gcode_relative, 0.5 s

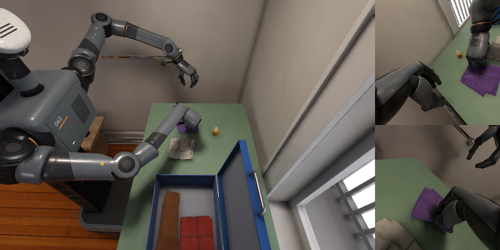R 540 218 36, 0 5 -100, -10 99 5, 0, tips 14 39 124, 23 44 122, 6 52 125, -13 48 121. L 534 413 182, 2 0 -100, -94 33 -1, 30, tips 17 -24 123, 26 -70 125, 6 -71 125, -15 -70 121. Base. Camera 584 -450 825, -5 65 -76, 100 5 -2

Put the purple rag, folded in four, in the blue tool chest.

T1 G91 G1 X0.1 Y4.5 Z17.1 A-0.3 B0.2 C-0.5 S0.0
T1 M100 (index) 0.5 -1.1 -0.2
T2 G91 G1 X0.0 Y0.0 Z0.0 A0.0 B0.0 C0.0 S30.5
